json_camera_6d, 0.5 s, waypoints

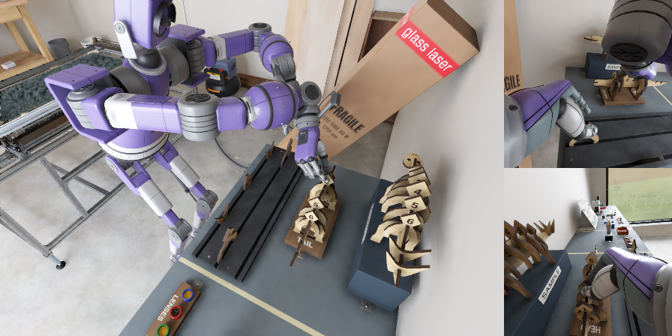R 197 23 692, 54 80 27, -58 58 -57, 0, tips 15 38 125, 16 56 126, 6 44 69, -10 41 61. L 134 -113 856, -32 94 14, -92 -34 17, 15, tips 15 -26 124, 15 -68 125, 6 -43 74, -10 -40 66. Base. Camera 640, -2 -72 -70
{"right": {"position": [0.197, 0.023, 0.692], "rotation": [0.607, -0.153, -0.779, -0.580, 0.585, -0.567], "gripper": 0.000, "thumb": [0.015, 0.038, 0.125], "index": [0.016, 0.056, 0.126], "middle": [0.006, 0.044, 0.069], "ring": [-0.010, 0.041, 0.061]}, "left": {"position": [0.134, -0.113, 0.856], "rotation": [-0.210, 0.078, -0.975, -0.925, -0.339, 0.172], "gripper": 0.015, "thumb": [0.015, -0.026, 0.124], "index": [0.015, -0.068, 0.125], "middle": [0.006, -0.043, 0.074], "ring": [-0.010, -0.040, 0.066]}, "base": [0.000, 0.000, 0.000]}

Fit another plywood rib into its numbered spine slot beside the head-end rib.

{"right": {"position": [0.197, 0.026, 0.694], "rotation": [0.607, -0.154, -0.780, -0.580, 0.585, -0.567], "gripper": 0.000, "thumb": [0.016, 0.043, 0.123], "index": [0.017, 0.050, 0.124], "middle": [0.006, 0.043, 0.069], "ring": [-0.010, 0.041, 0.061]}, "left": {"position": [0.134, -0.113, 0.856], "rotation": [-0.210, 0.077, -0.975, -0.925, -0.339, 0.172], "gripper": 0.015, "thumb": [0.015, -0.026, 0.124], "index": [0.015, -0.067, 0.125], "middle": [0.006, -0.043, 0.074], "ring": [-0.010, -0.040, 0.066]}, "base": [0.000, 0.000, 0.000]}
